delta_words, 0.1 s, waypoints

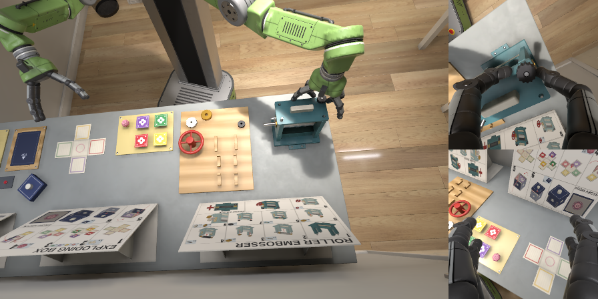R -582 652 398, 36 62 -70, -87 -5 -49, 126, tips 18 -74 147, 18 74 147, -18 74 147, -18 -74 147. L 209 742 412, 1 100 0, 88 -1 -47, 32, tips 18 24 147, 18 -24 146, -18 -74 147, -18 74 147. Base. Camera 918, -11 94 34, 99 12 0

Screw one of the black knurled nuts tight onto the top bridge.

R right 0 tipaway 0r500500500 L right 1 tipleft 1 close 7t500499500i500509500m500500499r500500500 B500500500
